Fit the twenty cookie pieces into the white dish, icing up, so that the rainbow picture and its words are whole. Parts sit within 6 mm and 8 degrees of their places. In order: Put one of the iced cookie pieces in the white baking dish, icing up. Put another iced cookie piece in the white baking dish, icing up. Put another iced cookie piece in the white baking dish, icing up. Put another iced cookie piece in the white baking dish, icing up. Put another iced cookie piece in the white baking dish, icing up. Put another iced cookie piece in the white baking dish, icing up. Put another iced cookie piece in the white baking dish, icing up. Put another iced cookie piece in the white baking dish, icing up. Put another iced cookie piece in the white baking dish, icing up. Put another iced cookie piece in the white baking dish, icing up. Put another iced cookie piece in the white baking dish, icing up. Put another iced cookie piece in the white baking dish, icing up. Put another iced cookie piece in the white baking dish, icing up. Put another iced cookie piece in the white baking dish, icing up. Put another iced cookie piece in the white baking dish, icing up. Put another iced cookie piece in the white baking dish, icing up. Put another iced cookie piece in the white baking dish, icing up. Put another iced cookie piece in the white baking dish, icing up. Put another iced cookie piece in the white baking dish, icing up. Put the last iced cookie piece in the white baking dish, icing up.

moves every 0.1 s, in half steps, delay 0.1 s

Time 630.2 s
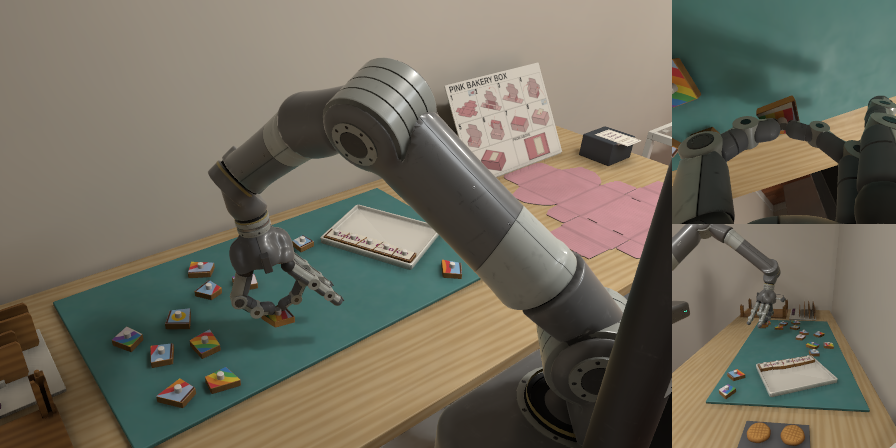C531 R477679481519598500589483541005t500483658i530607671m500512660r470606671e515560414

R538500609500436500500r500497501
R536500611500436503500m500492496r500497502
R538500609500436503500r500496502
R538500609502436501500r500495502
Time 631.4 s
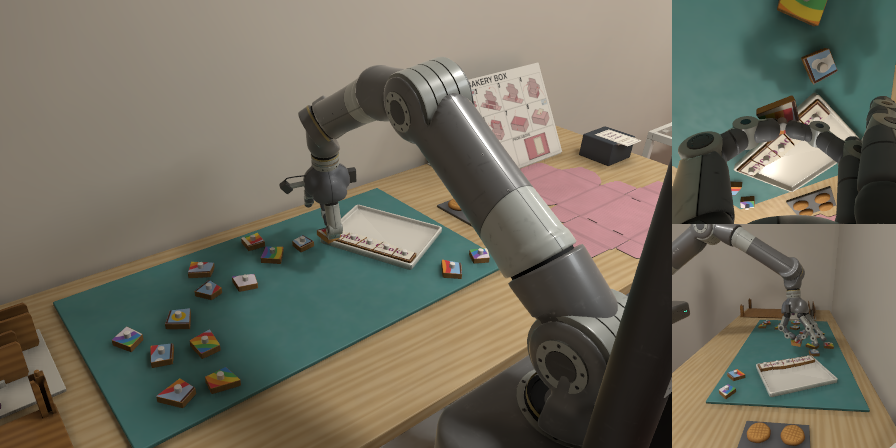C531 R500679555503599516465486593005t500483658i530607671m500512660r470596676e537574460

R533506603502440501500
R531510590502448501500
R523522565502462501500
R513532540502476501500
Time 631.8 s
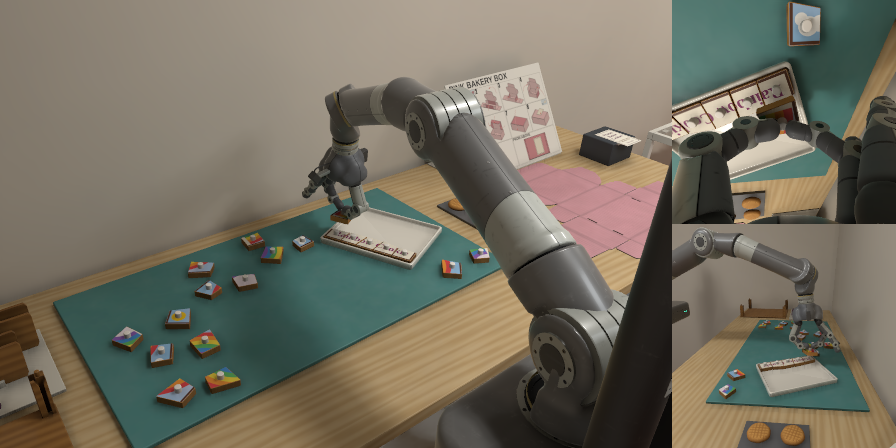C531 R507682574497599516433486573005t500483658i530608671m500512660r470596676e545590474

R503522518
R499506504502498501500
hold
hold
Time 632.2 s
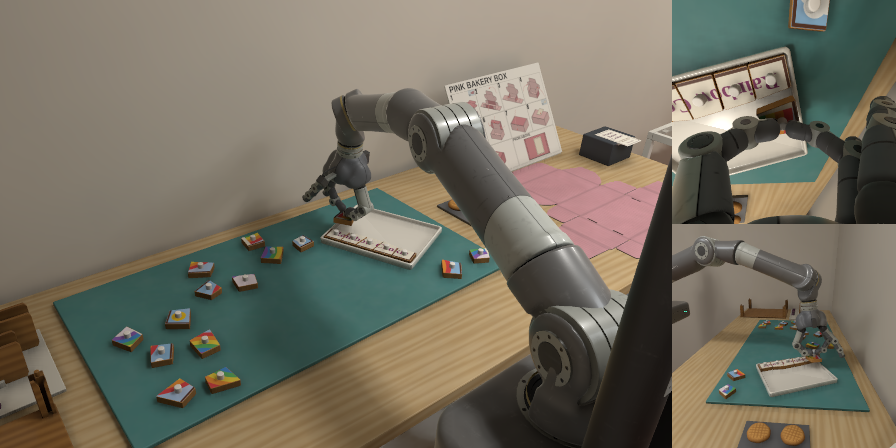C531 R507684577495599516429485569005t500483658i530608671m500512660r470596676e546593476

R498510499503500503500
R498518499505500504500
R500518497
R500518500
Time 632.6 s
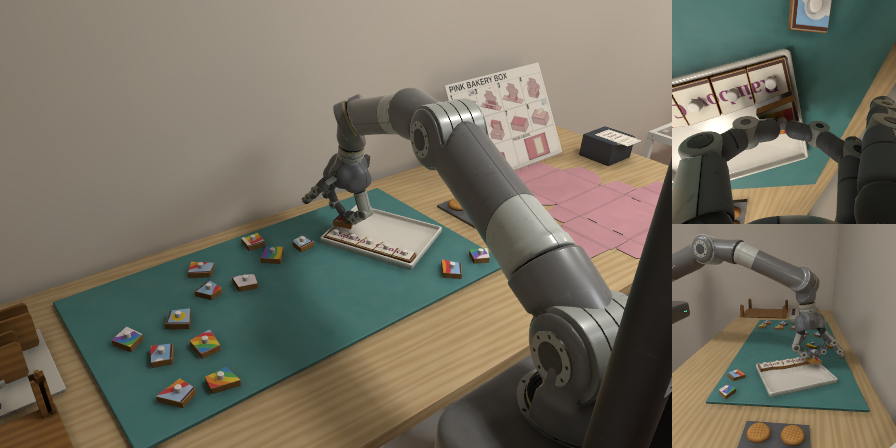C531 R507687576493598518430483569005t500483658i530608671m500512660r470596676e546592476

R497520500
R497518500
R498512499
R500510500
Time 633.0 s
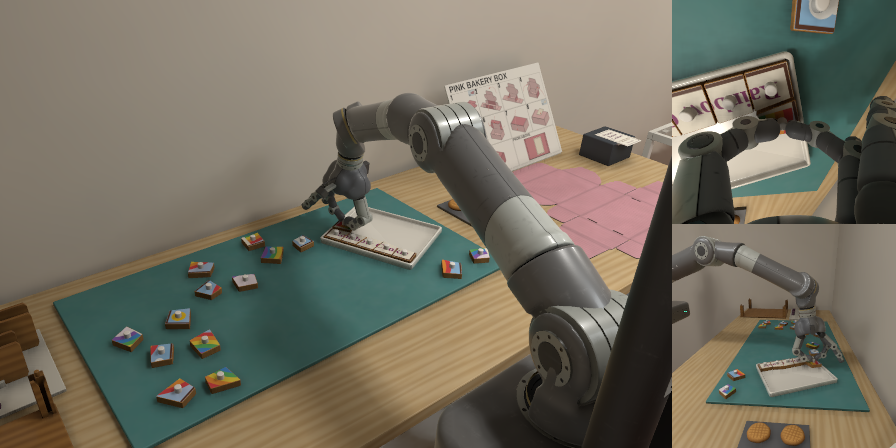C531 R506691577493598518430483569005t500483658i530608671m500512660r470596676e546594477

R500506500
hold
hold
R501500498502500501500t500504498m500494497r500499500
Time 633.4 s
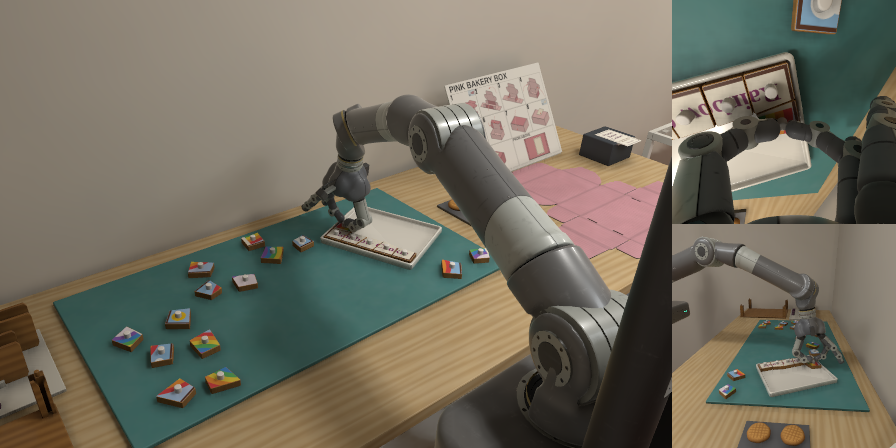C531 R506692577493598518430483569005t500483658i530608671m500512660r470596676e546594477

R501500498503500503500t500501499m500498499
Rt500499500m500501500r500501500
R500496500502500501500t500497500m500502500r500501500
R499486502500500500500t500496500m500504500
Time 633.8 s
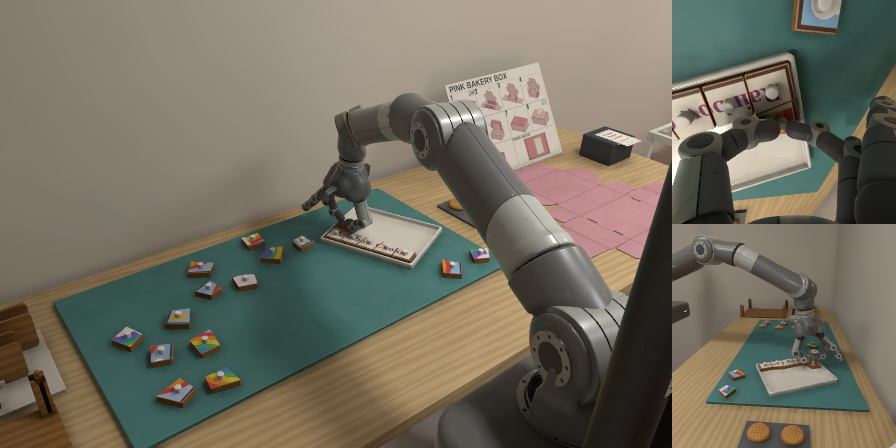C531 R506692576492598519430481569007t500483658i530608671m500512660r470596676e547592476

R498474499497500497500t500493500i500504497m500508500r500506497
R489462488t500495500i500507495r500516491
R476456476498498499500t500497500m500505500r500521487
R451462453497496500500i500513490r500519487
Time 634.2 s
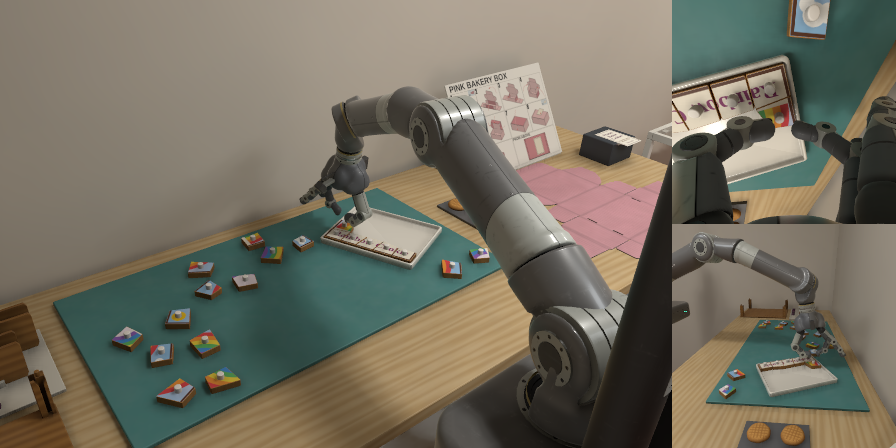C531 R504684574493598518429482568019t500477658i530611668m500520660r470610669e545588474

R428474433496494502500i500510492
R415488421496494502500i500506495r500508493
R409496413496494502500i500506495
R406498410496492502500r500504497
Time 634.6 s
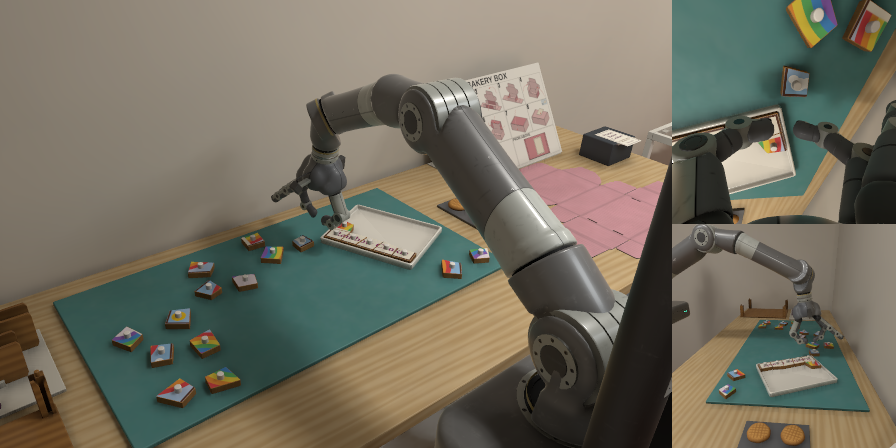C531 R486681557491598515427483566021t500477658i530620661m500521660r470621660e539579465

R404500412496492502500i500504496r500505496
R407500412496492502500r500503497
R409500413496492502500
R409498413496494502500r500501499
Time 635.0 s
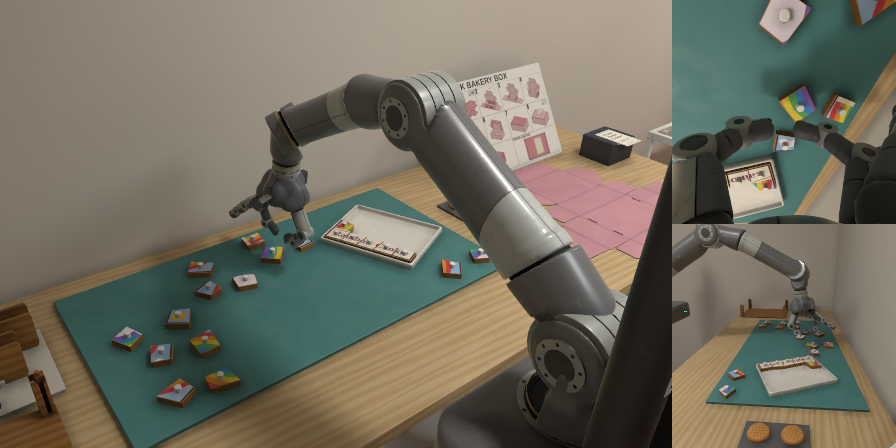C531 R466680537489599512423484561021t500477658i530624657m500521660r470622659e531575457

R407500412496494502500
R406500410495492503500
R406500410495492503500
R407500412496492502500
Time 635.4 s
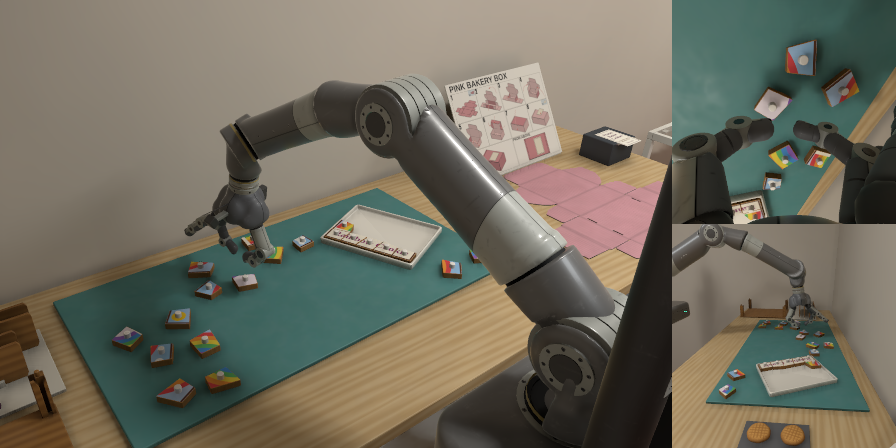C531 R445680516487599508420484558021t500477658i530624657m500521660r470623658e522575449

R407500412496492502500
R406500413497494503500
R407500415497494503500
R409500413496492502500
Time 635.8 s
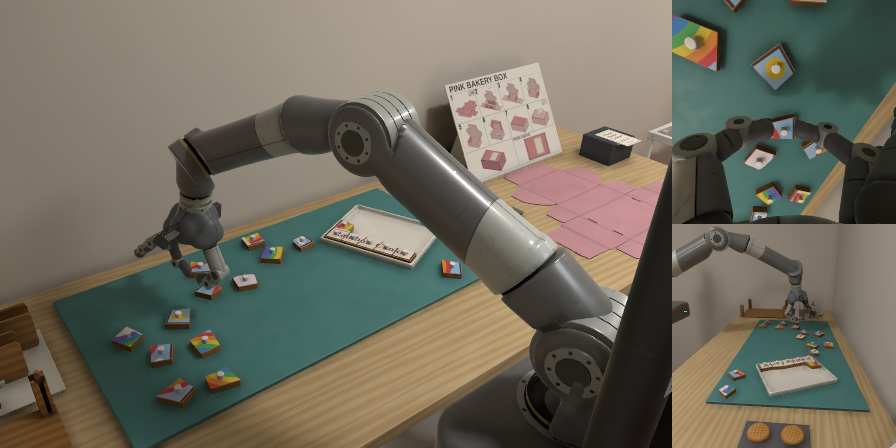C531 R424681496485599505417485554021t500477658i530624657m500521660r470623658e512580442

R409500413496492502500
R413508417496492502500
R424516426496494502500
R444536449497496503500
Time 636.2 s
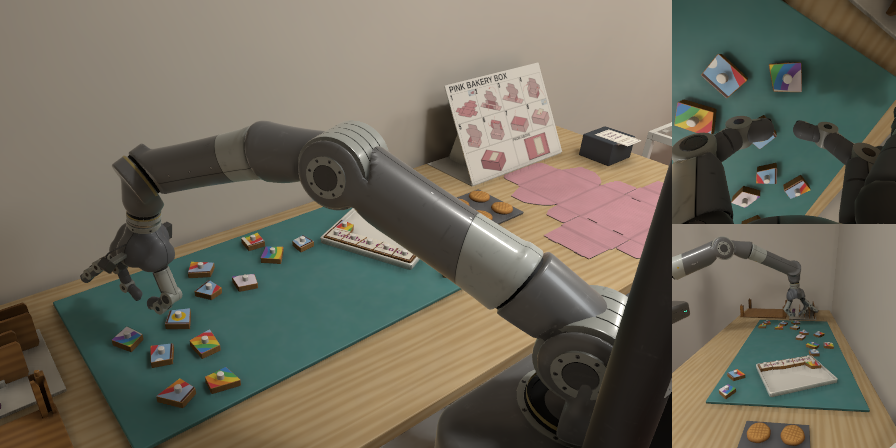C531 R406682478485599501414486550021t500477658i530624657m500521660r470624658e502590435

R467550471
R486536488499498502500
R497512497
hold
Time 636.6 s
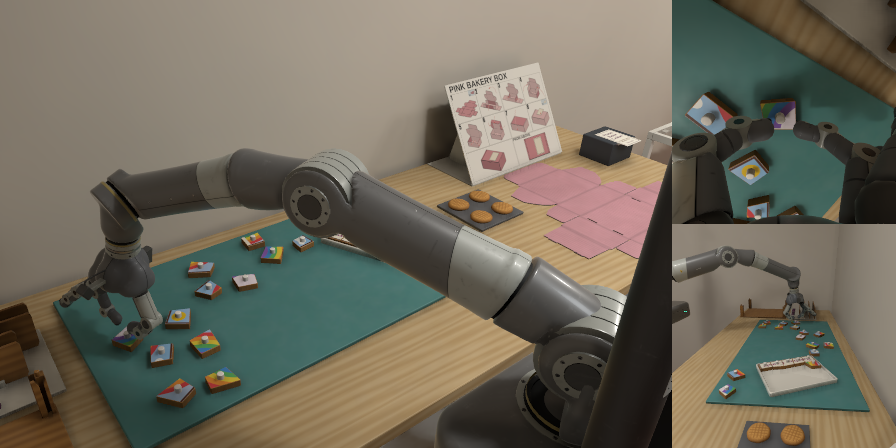C531 R401689474484599500414486548021t500477658i530624657m500521660r470624658e499596434

hold
R500500500
hold
R500504500t500505500m500495500r500501499
R501516498
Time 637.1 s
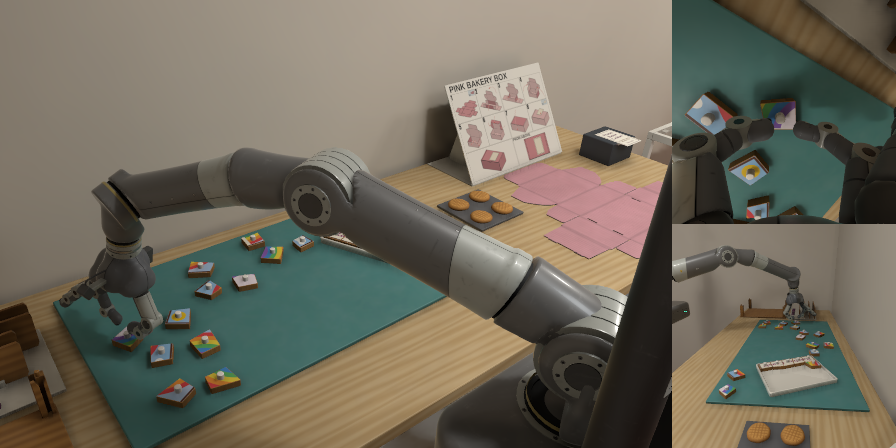C531 R401689474484599500414486548021t500477658i530624657m500521660r470624658e499596434

R500520497t500505500m500495500
R498516499t500504500m500495500
R500508500t500503500m500495500
Rt500503500m500495500
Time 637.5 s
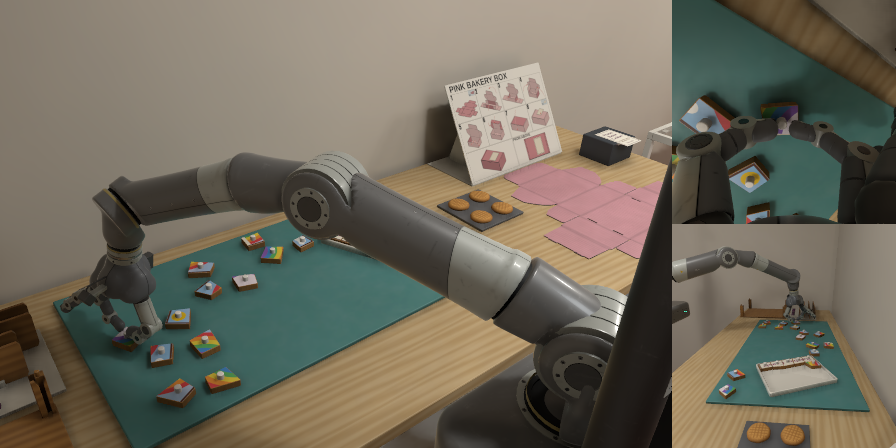C531 R401693473484599500414486548009t500482658i530624657m500514660r470623659e499598434

Rt500504500m500495500
R500500500t500500499m500498499
Rt500502498i500497503m500496497r500500499
Ri500495505m500495496r500497502
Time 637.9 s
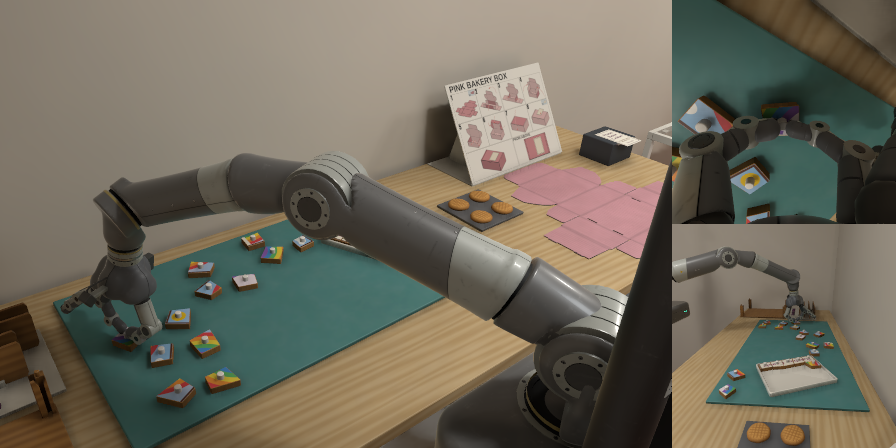C531 R401693473484599500414486548005t500483658i530624657m500512661r470623659e499598434

R500492500t500504498i500493506m500494497r500496503
R500476500i500492506m500493497r500497503
R507458504500504500500t500505498i500492506r500498502
R519446511500512500500t500505497i500492506m500492496r500497502
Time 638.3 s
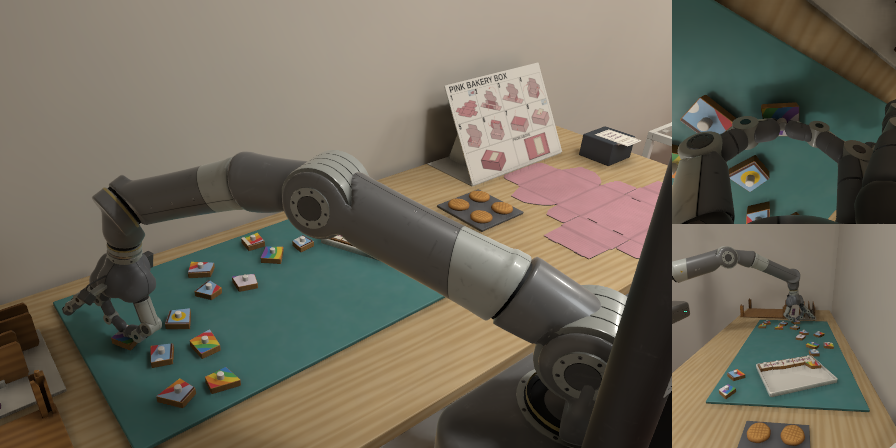C531 R401690473484599500414486549005t500483658i530616664m500511660r470615666e500595434

R539446526500526500500t500506497i500492505r500495503
R564460539500542500500i500492505m500491495r500496503
R583476551500554500500i500492505
R595490558500562500500i500492505r500502499
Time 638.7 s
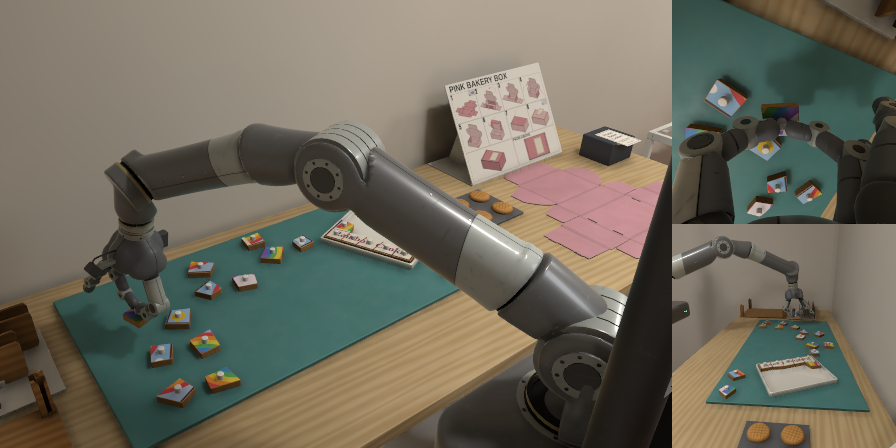C531 R412680480484599505429485569005t500483658i530607670m500511660r470607671e507580433

R599498559498564499500i500492504
R601500561498564499500
R600498562501564498500
R598498561501564498500i500496501
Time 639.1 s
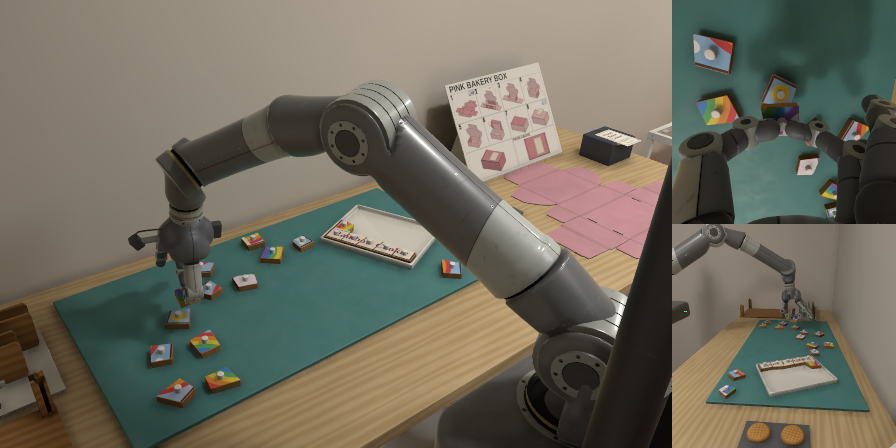C531 R434680494487599511470486594005t500483658i530598675m500511660r470608670e515569432

R597500560500564497500
R600502562498566499500
R600500562500566500500
R600498562501564498500
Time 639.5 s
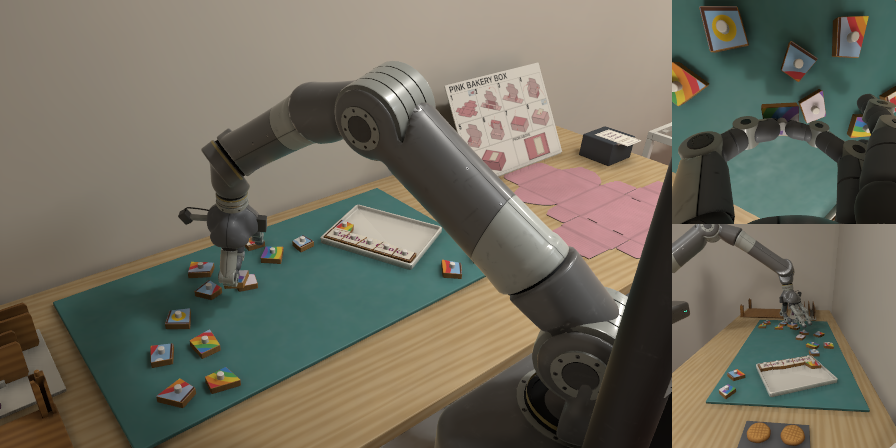C531 R456680508495599515520486597005t500483658i530594676m500511660r470608670e519565433

R593502557500562497500
R588510555500558497500
R568520543500546500500
R546532529500530500500
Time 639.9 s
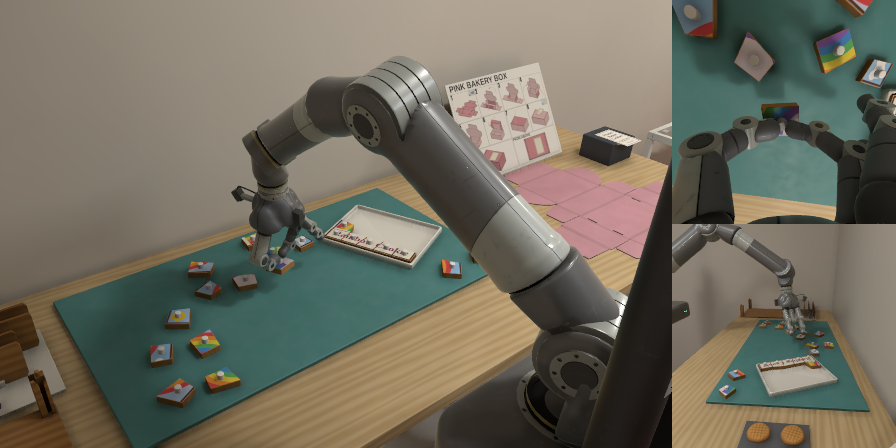C531 R476681521503599516561486578005t500483658i530594676m500511660r470608670e520567436

R524532515501516498500
R508518507
hold
hold
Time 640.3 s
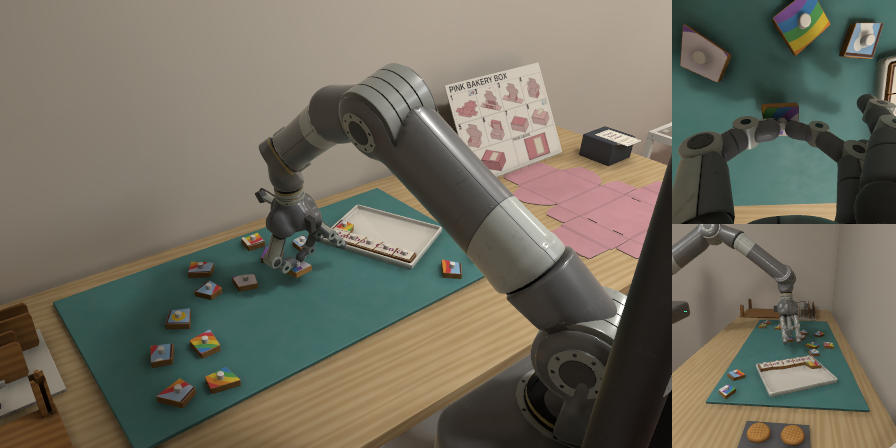C531 R480686524504599516569486570005t500483658i530594676m500511660r470608670e519569438

hold
R498510499501500498500
R500520497
R501528498501500498500
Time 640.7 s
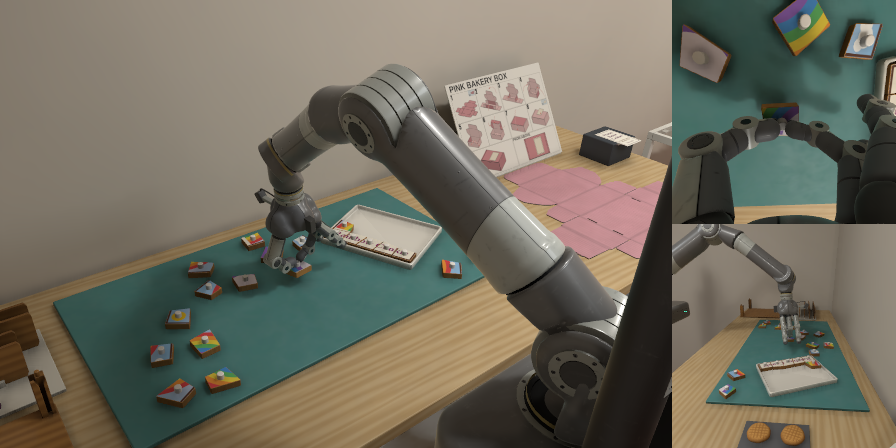C531 R480687524505598517569485570005t500483658i530594676m500511660r470608670e518570438

R500528500
R500520500
R500512500
R501506498
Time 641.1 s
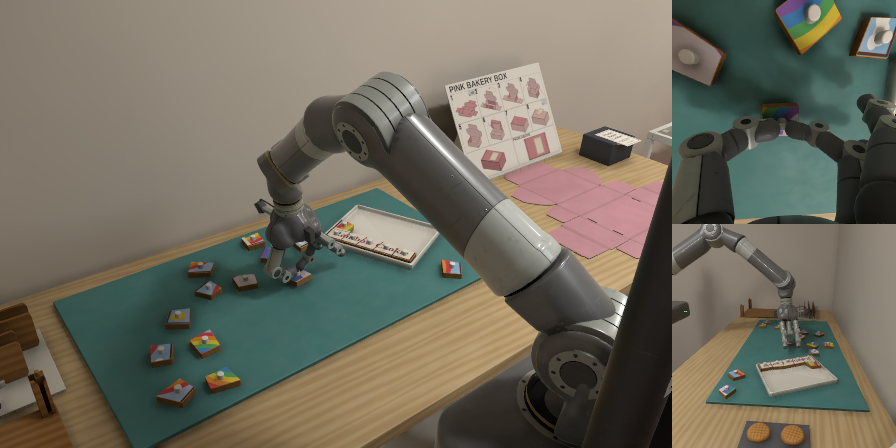C531 R480693524506598517569484570005t500483658i530594676m500511660r470608670e516572439

hold
R500500500
hold
hold
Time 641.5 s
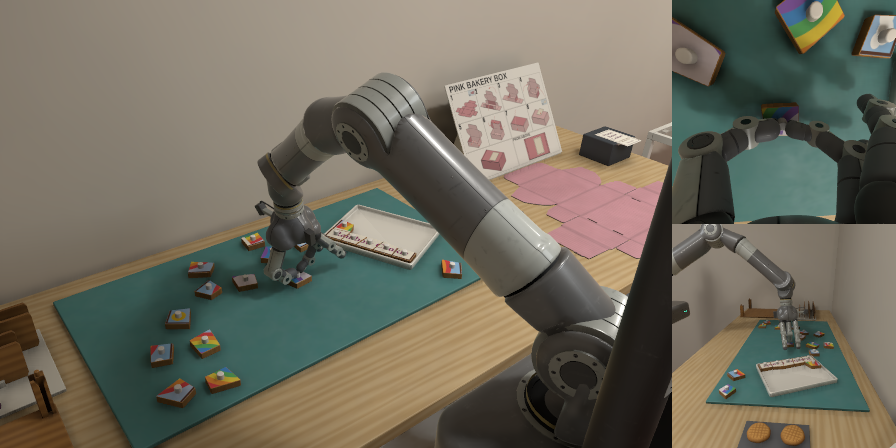C531 R480693524505598517569484570005t500484658i530594676m500512661r470608670e516572439

hold
Rt500503499m500495498
R500500500501500498500t500500499m500499500
R500500500503500497500t500498500m500502500
R500498500t500497500m500503500
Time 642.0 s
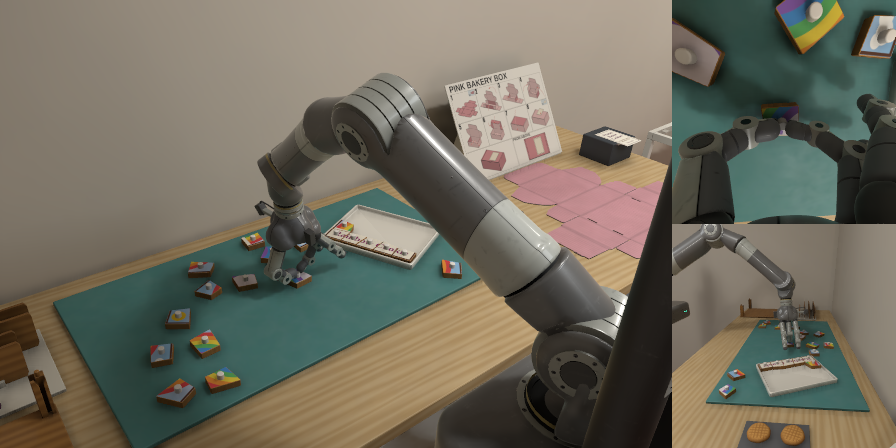C531 R480693524506598518569483570005t500483658i530594676m500512661r470608670e516573438

R500490500500500500500t500495500m500505500
R502478501497498503500t500494500i500512494m500509500r500507495
R502470501497490503500i500517491r500508494
R501466498497478503500i500521488r500508494
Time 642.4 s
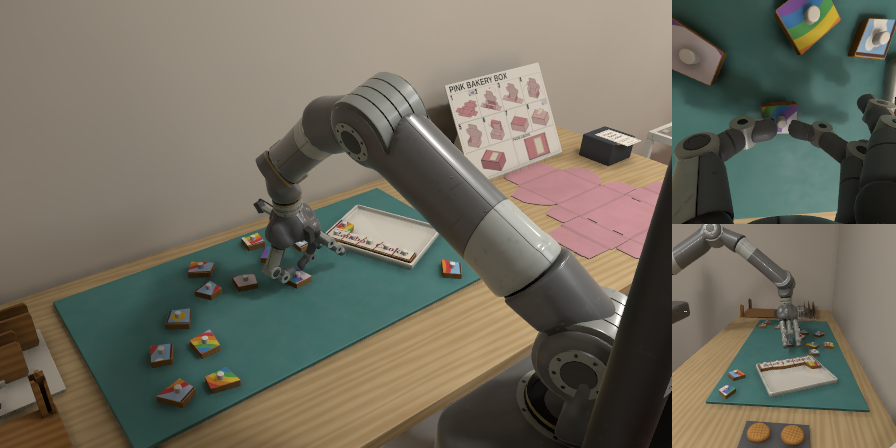C531 R481690524505598517568484572017t500478658i530600673m500518661r470612668e518570438

R500470500497456503500t500499500i500515490r500505496
R502478501496438502500i500512491m500500499r500505496
R503492503496430502500i500509493r500505496
R502506501496432502500r500505496
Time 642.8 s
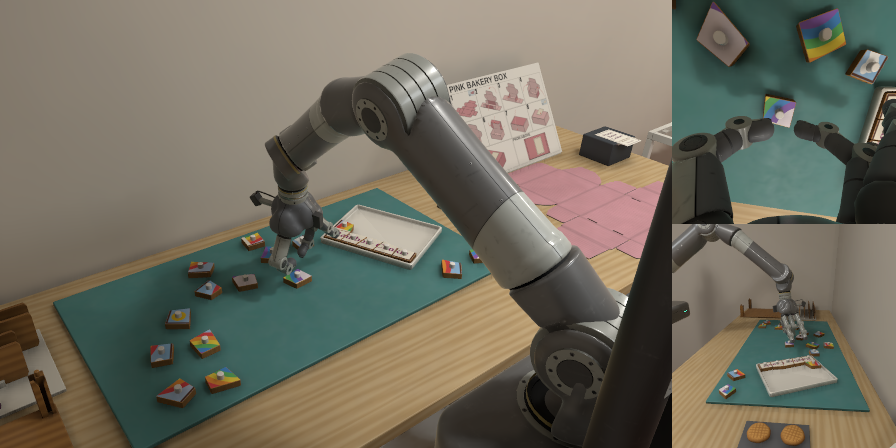C531 R480684524498599515537486592021t500477658i530619661m500521660r470616664e527565442

R502522501496448502500r500505496
R499530502497468500500i500501499r500505495
R500522500499486502500r500505496
hold
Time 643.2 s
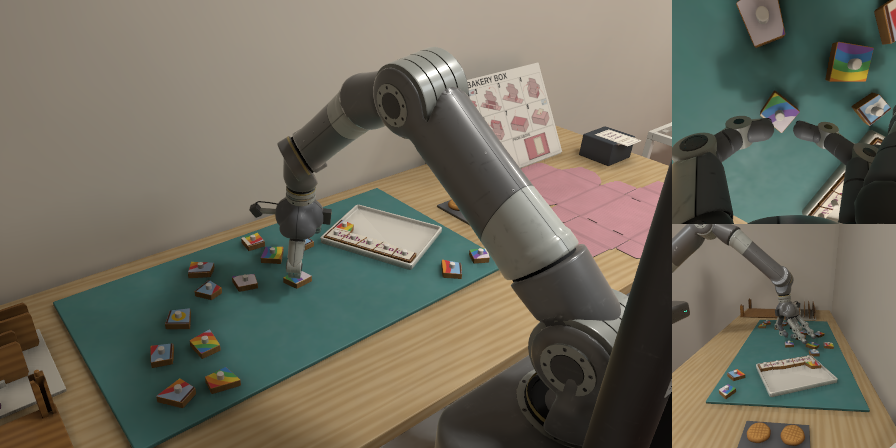C531 R480689524493599511503489599021t500477658i530624657m500521660r470621661e530566447

hold
Rr500504496
R499502502t500504500m500496500r500503497
R500510500t500505500m500495500
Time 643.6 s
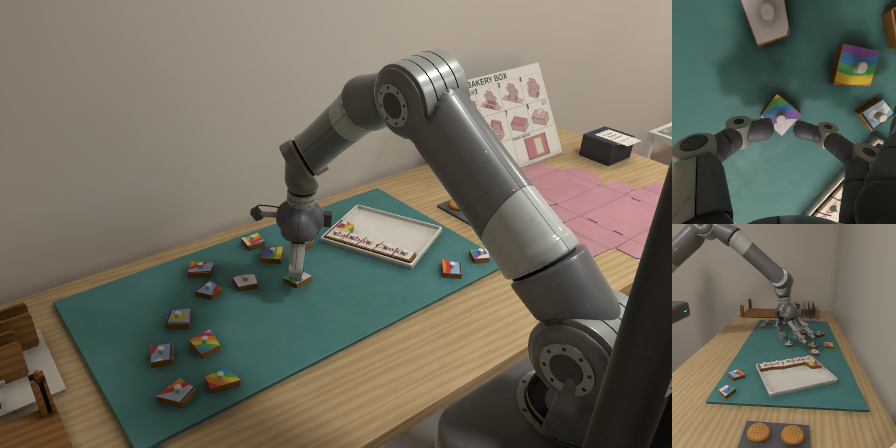C531 R480689524492599511503489599021t500477658i530624657m500521660r470622659e530566447

R501518498t500505500
R501518498t500504500m500495500r500503497
R500512500t500503500m500495500
Rt500503500m500495500
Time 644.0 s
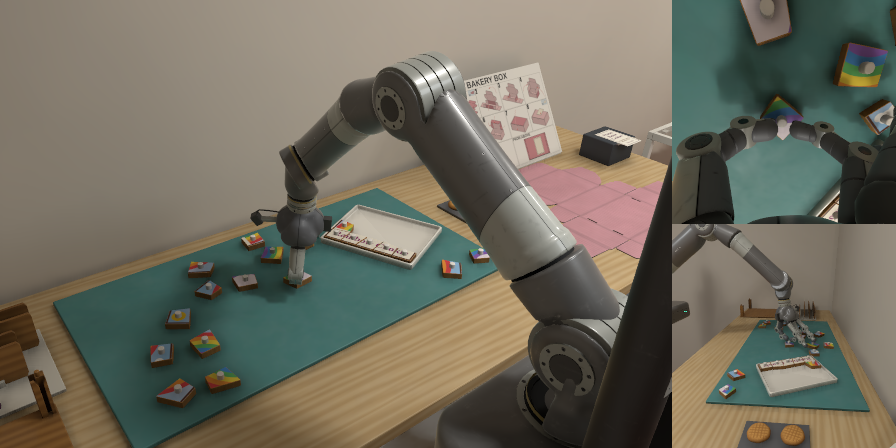C531 R481693524492599511503489599010t500482658i530624657m500515660r470622660e530567448

Rt500504499m500495500
Rt500504499m500495500
Rt500500499m500499499
Rt500502498i500497503m500496497r500502498
R500498500t500504497i500493506m500493495r500498502
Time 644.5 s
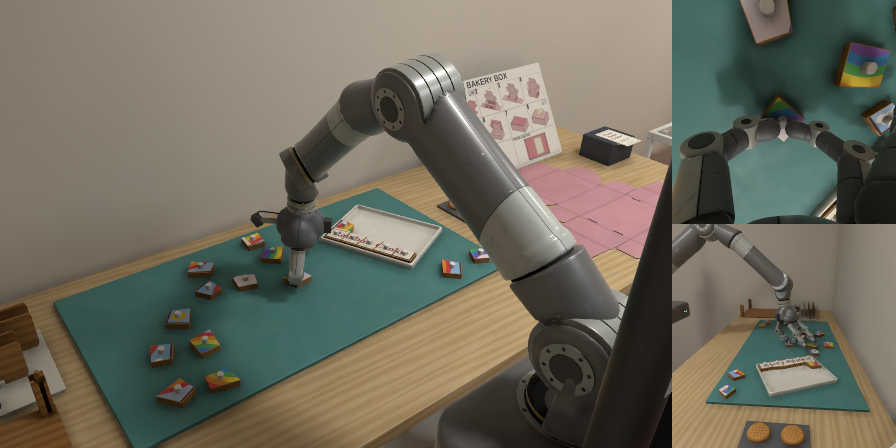C531 R481693524492599511504489599005t500483658i530624657m500512661r470621660e530567448

R501486498i500493506r500494505
R502470501500502500500t500505497i500492506m500492495r500492506
R509454511498508499500i500492506m500492496r500492506
R522448527498518499500i500492506r500494505
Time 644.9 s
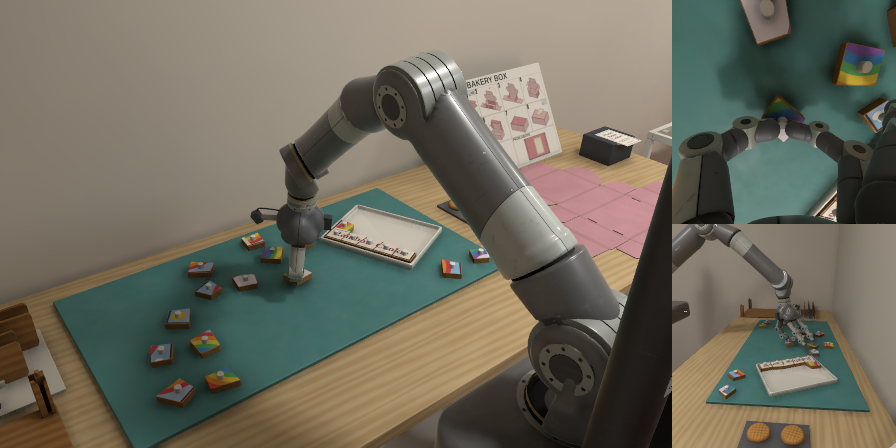C531 R481689525492599511505489599005t500483658i530616664m500511660r470614666e531565447

R542458552497538500500i500492505r500494504
R559472575497554500500i500492505r500496502
R572486591496564502500i500492505
R579496598496572502500i500492505
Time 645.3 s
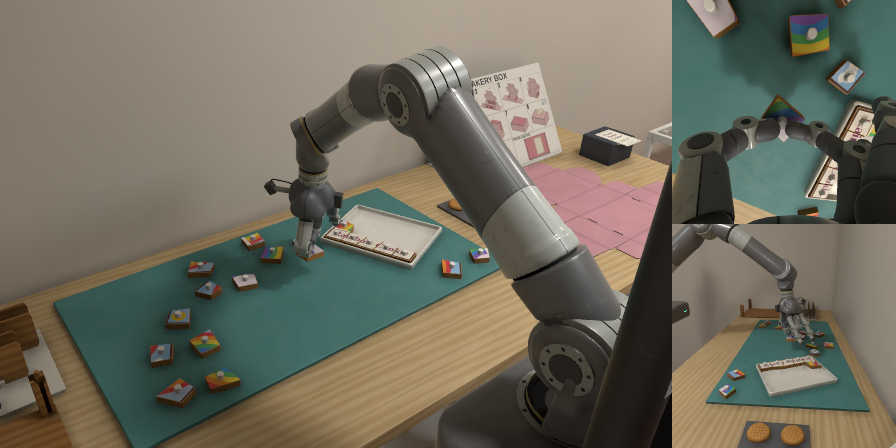C531 R491680538496599511537491593005t500483658i530606671m500511660r470604673e532568452

R582500600496574502500
R578502599497572503500
R575504594500566503500
R567508582500558503500
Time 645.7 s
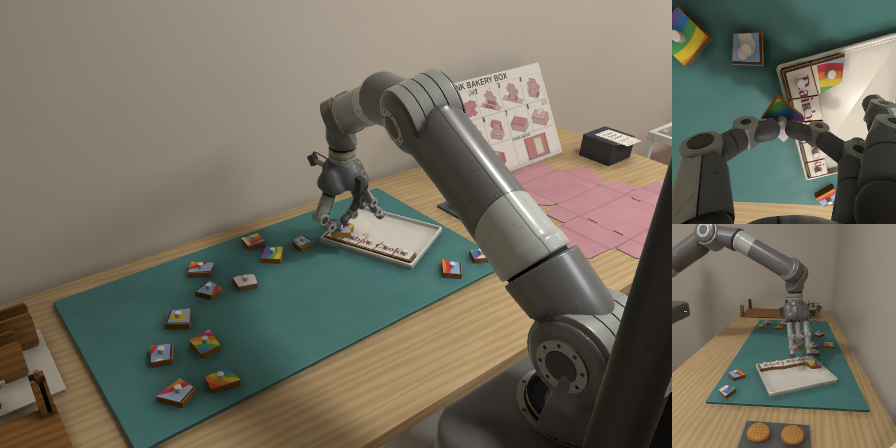C531 R509680560500600509581495559005t500483658i530600675m500511660r470602674e535583465

R548518557500542503500
R530524536502526501500
R513516516
hold
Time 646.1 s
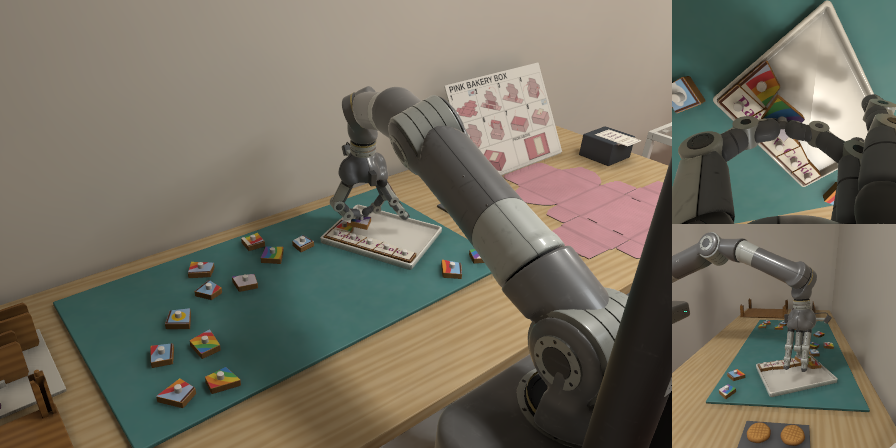C531 R518684572501600508594496533005t500483658i530599675m500511660r470602674e538592472

R500498500500500500500
hold
hold
R500508497503502497500
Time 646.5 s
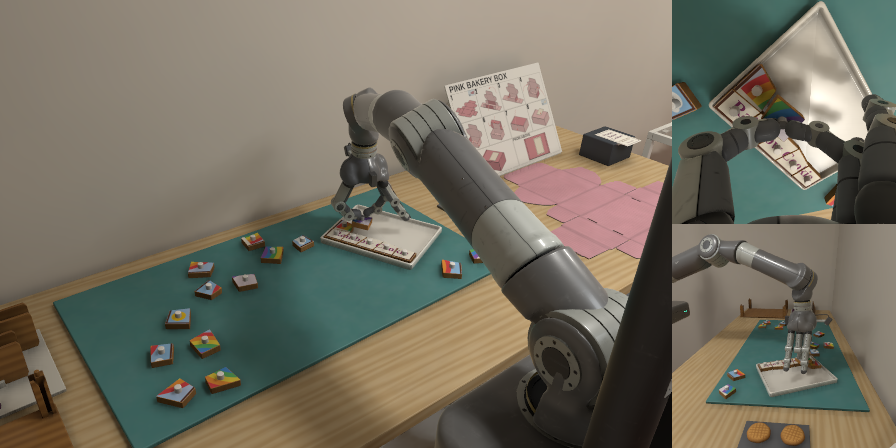C531 R518684572501600508594496533005t500483658i530599675m500511660r470602674e538593472

R500516497504502495500
R500520497
R500518500501500498500
R498518499
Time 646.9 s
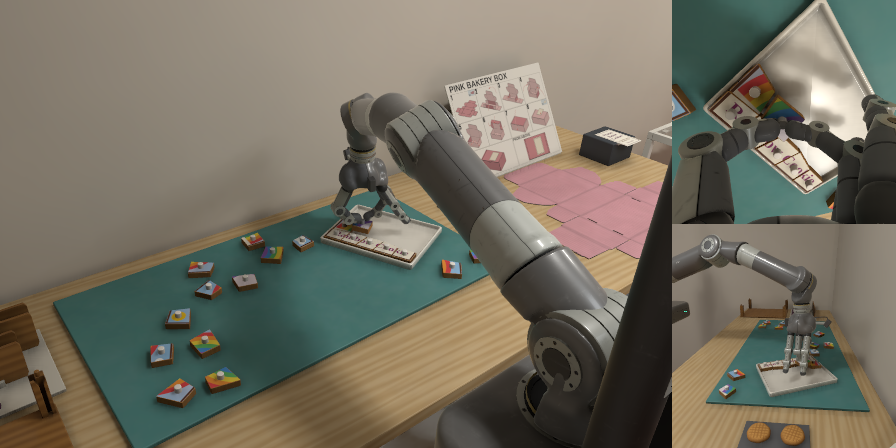C531 R518688571503599510594494532005t500483658i530599675m500511660r470602674e536593471

R496518499500502500500
R496516499
R500510500
hold
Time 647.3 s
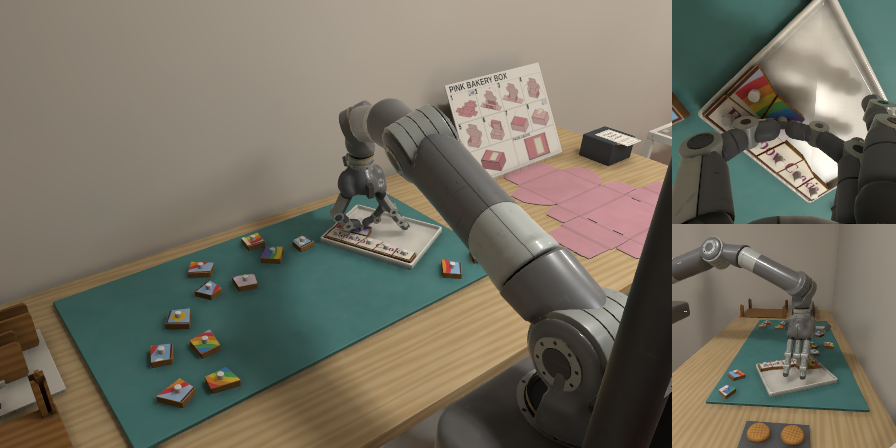C531 R518691571504599510595493531005t500483658i530599675m500511660r470602674e535595472

R500500500
hold
hold
R500500500501500498500t500504498m500494497r500505497
R500500500500500497500t500501499m500498499r500502499
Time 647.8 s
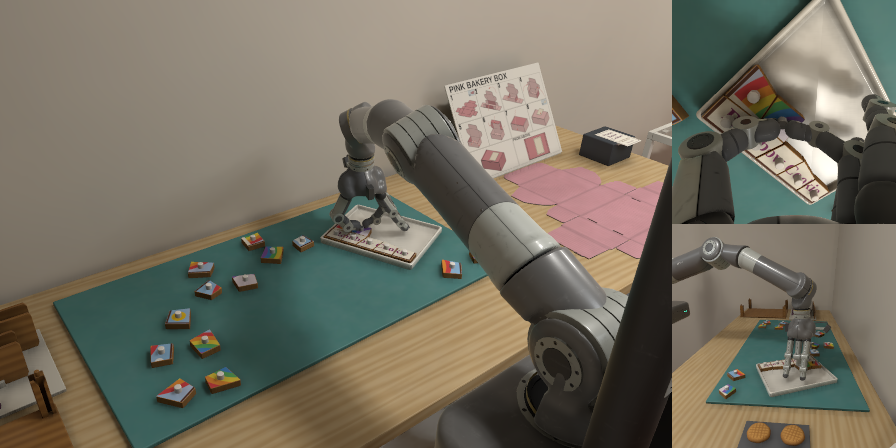C531 R518692571504599510595493531005t500483658i530599675m500511660r470602674e535595472

R500500500500500497500t500499500m500501500r500501500
R500498500t500498500m500502500r500499500
R501488498t500496500m500504500
R498478499500500503500t500493500i500508495m500509500r500508495
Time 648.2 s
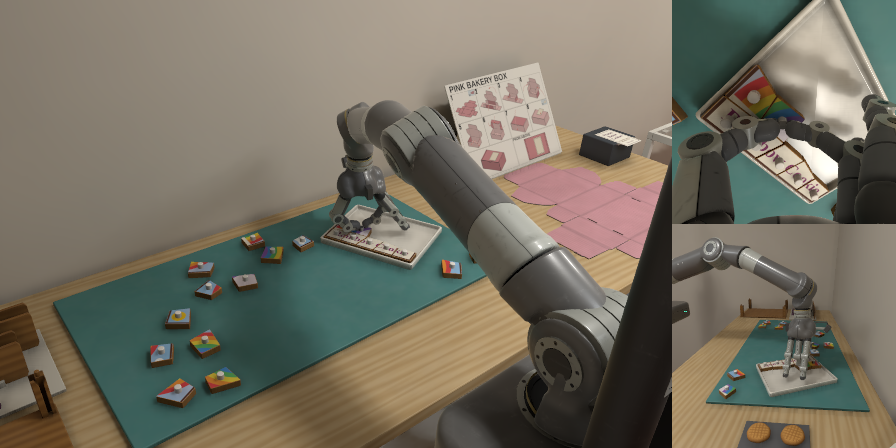C531 R518691571505599510595492531007t500482658i530599675m500512660r470601674e535595471

R489468491500496503500t500495500i500514491r500515490
R476462482500492500500i500519487r500515490
R450468462500484497500i500515489r500511492
R426478444500476497500i500512491r500510492
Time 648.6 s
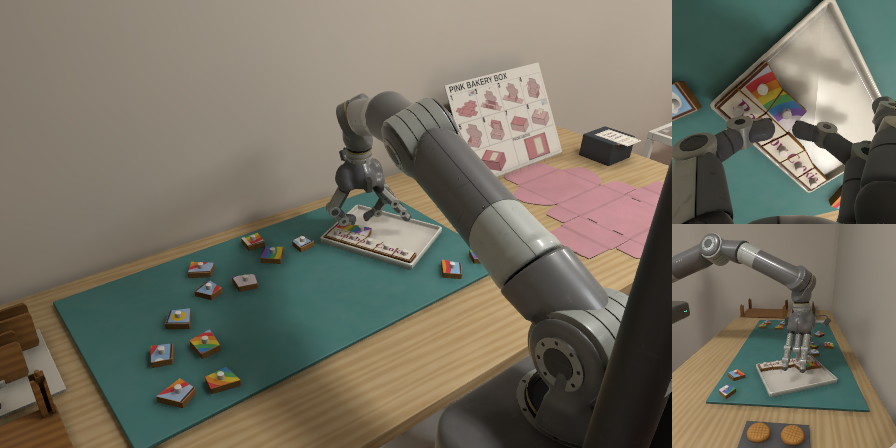C531 R514684568504599511593492536020t500477658i530615665m500521660r470616665e533588467

R412490434500472497500i500507494
R407496430500470497500r500505495
R405500429501468496500i500501499
R405500429503468497500i500505496r500502498
